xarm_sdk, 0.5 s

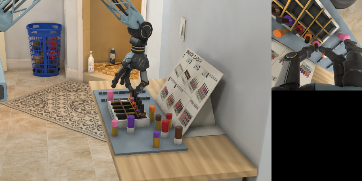R 728 -25 110, -4 6 -100, -52 85 7, 10, tips 0 -18 175, 30 96 176, 0 15 177, -30 95 176. Camera 105 -1649 738, 34 88 -34, 94 -35 4
arm.set_servo_cartesian([727.5, -25.5, 110.2, 176.1, -0.1, -148.5])
arm.set_gripper_position(55)
arm.move_thumb(0.0, -18.0, 175.2)
arm.move_index(30.3, 95.8, 176.3)
arm.move_middle(0.0, 15.1, 177.3)
arm.move_ring(-30.3, 95.0, 176.0)

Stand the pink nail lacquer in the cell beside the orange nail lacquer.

arm.set_servo_cartesian([727.7, -25.5, 103.4, 176.2, 0.0, -148.5])
arm.set_gripper_position(0)
arm.move_thumb(0.0, -13.0, 173.2)
arm.move_index(30.3, 95.7, 176.3)
arm.move_middle(0.0, 7.1, 174.3)
arm.move_ring(-30.3, 94.8, 176.1)
